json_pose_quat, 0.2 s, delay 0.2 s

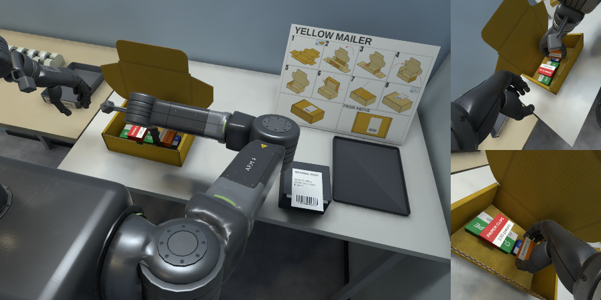R 477 16 42, 0 0 -100, 100 5 0, 55, tips 15 13 124, 21 83 125, 4 83 125, -12 83 121, -28 79 109. L 414 218 157, 0 0 -100, -86 52 0, 31, tips 14 -24 124, 21 -69 125, 4 -69 125, -12 -70 122, -28 -73 109. Base. Camera -76 -289 712, 62 13 -77, 23 -97 3
{"right": {"position": [0.477, 0.016, 0.042], "rotation": [0.000, 0.691, 0.723, -0.001], "gripper": 0.055, "thumb": [0.015, 0.013, 0.124], "index": [0.021, 0.083, 0.125], "middle": [0.004, 0.083, 0.125], "ring": [-0.012, 0.083, 0.121], "little": [-0.028, 0.079, 0.109]}, "left": {"position": [0.414, 0.218, 0.157], "rotation": [0.002, 0.492, -0.870, 0.000], "gripper": 0.031, "thumb": [0.014, -0.024, 0.124], "index": [0.021, -0.069, 0.125], "middle": [0.004, -0.069, 0.125], "ring": [-0.012, -0.070, 0.122], "little": [-0.028, -0.073, 0.109]}, "base": [0.000, 0.000, 0.000]}

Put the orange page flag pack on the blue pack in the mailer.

{"right": {"gripper": 0.061, "thumb": [0.016, 0.009, 0.124], "index": [0.021, 0.087, 0.125], "middle": [0.004, 0.087, 0.125], "ring": [-0.012, 0.086, 0.121], "little": [-0.028, 0.082, 0.109]}, "left": {"rotation": [0.001, 0.492, -0.870, -0.001], "thumb": [0.015, -0.024, 0.124]}}
